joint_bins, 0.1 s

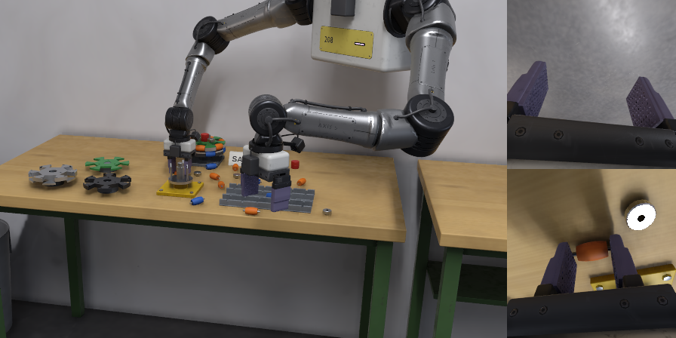R joints 51 66 -103 91 66 -42 -2, 360 -460 26, 0 0 -100, -63 77 0, 42. L joints 44 37 -46 86 54 -98 32, 563 289 210, 0 0 -100, 0 100 0, 94. Torso joints 530. Base. Camera 1256 1223 645, -55 -78 -31, -82 57 2

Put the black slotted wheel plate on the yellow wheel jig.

128 128 128 128 128 128 128 130 128 128 128 128 128 128 128 255 128 128 128 128
